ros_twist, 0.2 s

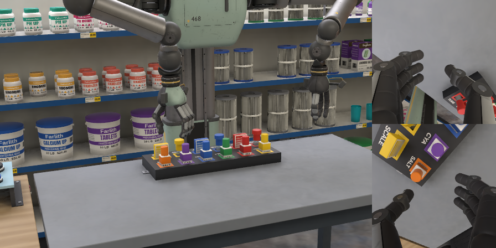R 340 -224 160, 1 1 -100, 71 71 1, 69, tips 0 -44 145, 23 43 146, 0 43 147, -23 42 146. L 278 354 140, 1 0 -100, 71 -71 1, 36, tips 0 28 145, 23 -26 147, 0 -26 147, -23 -25 147. Base. Camera 1908 -711 608, -92 31 -25, 33 94 -3

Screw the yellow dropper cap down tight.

right_twist: {linear: {x: 0.025, y: -0.225, z: 0.013}, angular: {x: -0.03, y: -0.01, z: -0.08}}
right_gripper: {position: 0.070}
right_thumb: {thumb_x: 0.000, thumb_y: 0.000, thumb_z: 0.000}
right_index: {index_x: 0.000, index_y: 0.000, index_z: 0.000}
right_middle: {middle_x: 0.000, middle_y: 0.000, middle_z: 0.000}
right_ring: {ring_x: 0.000, ring_y: 0.000, ring_z: 0.000}
left_twist: {linear: {x: -0.001, y: -0.002, z: 0.001}, angular: {x: 0.00, y: 0.00, z: 0.00}}
left_gripper: {position: 0.036}
left_thumb: {thumb_x: 0.000, thumb_y: 0.000, thumb_z: 0.000}
left_index: {index_x: 0.000, index_y: 0.000, index_z: 0.000}
left_middle: {middle_x: 0.000, middle_y: 0.000, middle_z: 0.000}
left_ring: {ring_x: 0.000, ring_y: 0.000, ring_z: 0.000}
cmd_vel: {linear: {x: 0.000, y: 0.000}, angular: {z: 0.00}}
